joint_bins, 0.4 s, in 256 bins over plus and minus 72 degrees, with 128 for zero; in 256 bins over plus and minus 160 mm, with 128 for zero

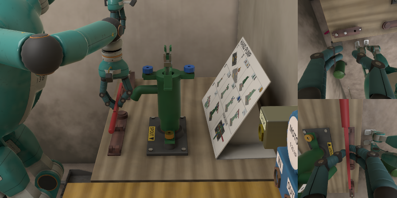R joints 100 71 -74 122 93 -84 -107, 423 -182 161, 1 0 -100, -100 -1 -1, 2, tips 0 -10 144, 12 9 146, -12 9 146. L joints 110 92 -73 129 -72 89 -40, 379 262 253, 0 1 -100, -21 -98 -1, 22, tips 0 20 145, 12 -19 147, -12 -19 147. Torso joints 425. Base. Camera 614 -1381 757, -7 90 -44, 100 6 -4

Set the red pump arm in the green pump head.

141 129 138 118 145 113 122 0 128 128 128 128 128 128 128 128 128 127 128 127 128 127 127 128 45 128 128 128 128 128 128 128 128 128 130 128 128 128
